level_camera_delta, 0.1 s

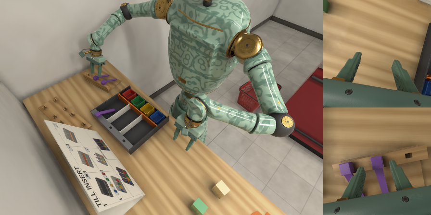R -398 768 862, -18 94 -28, -84 0 55, 48. L 100 705 355, -23 94 -24, -73 0 69, 60. Base. Camera 857, 1 79 61, 100 -2 0

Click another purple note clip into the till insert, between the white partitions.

R496520493500500500500 L500500500 B500500500
